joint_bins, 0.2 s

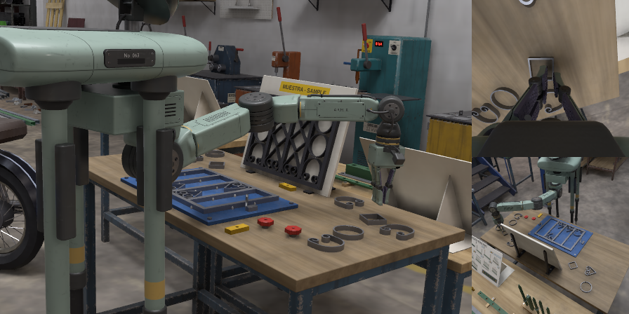R joints 1 105 94 63 -105 -94 -115, 761 -346 909, 0 1 -100, 78 -63 -1, 10. Torso joints 618. Base. Camera -737 -1017 1359, 76 61 -22, 63 -78 4

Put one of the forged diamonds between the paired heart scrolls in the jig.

130 125 129 125 129 130 125 23 128 128 128 128
